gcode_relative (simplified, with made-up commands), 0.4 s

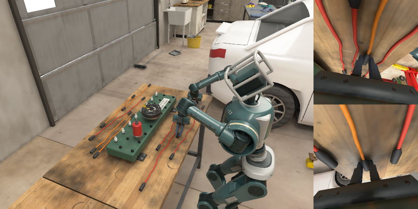R 427 -426 15, 0 -50 -87, 100 0 0, 18. L 421 16 20, 0 51 -86, -100 0 0, 17. Base. Camera 51 1151 990, 36 -77 -53, -91 -41 -2

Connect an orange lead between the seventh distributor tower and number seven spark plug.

T1 G91 G1 X-2.1 Y5.8 Z15.5 A1.5 B-0.1 C0.0 S0.4
T2 G91 G1 X-2.3 Y4.2 Z14.8 A-1.5 B-0.2 C0.1 S0.0
